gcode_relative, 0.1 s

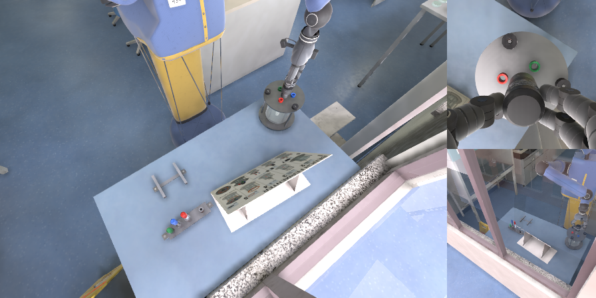R 597 214 277, 0 1 -100, -46 89 1, 37, tips 0 -30 176, 15 30 178, -15 30 178. Base. Camera 962 -373 922, -35 24 -90, 55 83 0

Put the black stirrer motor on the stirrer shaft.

G91 G1 X-0.3 Y-0.4 Z-4.2 A0.0 B0.0 C0.0 S22.3
